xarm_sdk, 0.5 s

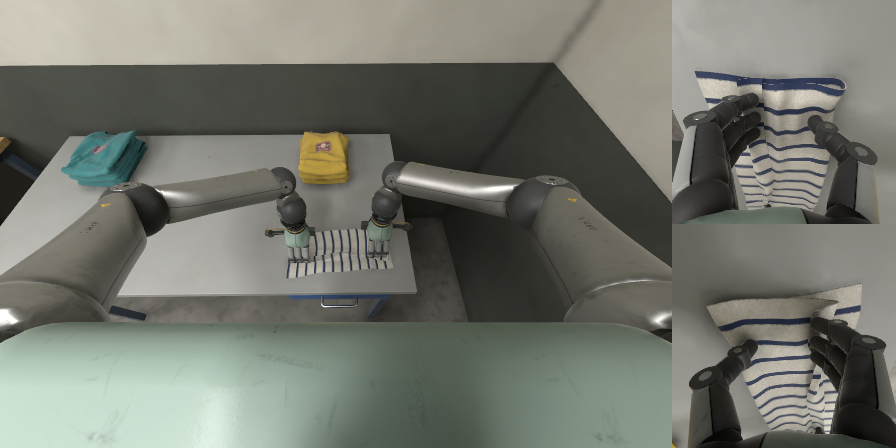R 482 -135 819, -4 -1 -100, -100 0 4, 61, tips 0 -41 145, 23 38 146, 0 38 146, -23 39 147. L 460 118 819, -4 1 -100, 100 0 -4, 54, tips 0 37 144, 23 -36 146, 0 -35 146, -23 -36 146. Base. Head 0 60. Camera 121 0 1584, 50 0 -87, 0 -100 0
right.set_servo_cartesian([482.2, -135.2, 819.4, 177.8, -0.5, -90.1])
right.set_gripper_position(409)
right.move_thumb(0.0, -40.5, 144.8)
right.move_index(23.0, 37.9, 146.3)
right.move_middle(0.0, 37.9, 146.4)
right.move_ring(-23.0, 39.3, 146.7)
left.set_servo_cartesian([460.3, 117.5, 818.9, -177.7, -0.3, 90.0])
left.set_gripper_position(367)
left.move_thumb(0.0, 37.4, 144.4)
left.move_index(23.0, -36.4, 146.2)
left.move_middle(0.0, -34.7, 146.5)
left.move_ring(-23.0, -35.9, 146.4)
base.move(0.0, 0.0, 0.0)
head.move(0.0, 60.2)

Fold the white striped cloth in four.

right.set_servo_cartesian([477.4, -136.1, 817.4, 177.7, -0.6, -90.1])
right.set_gripper_position(505)
right.move_thumb(0.0, -50.8, 144.7)
right.move_index(23.0, 42.9, 146.3)
right.move_middle(0.0, 43.2, 146.3)
right.move_ring(-23.0, 48.1, 146.6)
left.set_servo_cartesian([455.4, 117.2, 816.6, -177.8, -0.3, 90.3])
left.set_gripper_position(502)
left.move_thumb(0.0, 49.7, 145.1)
left.move_index(23.0, -46.6, 147.0)
left.move_middle(0.0, -43.7, 146.4)
left.move_ring(-23.0, -44.3, 146.4)
head.move(0.1, 60.0)
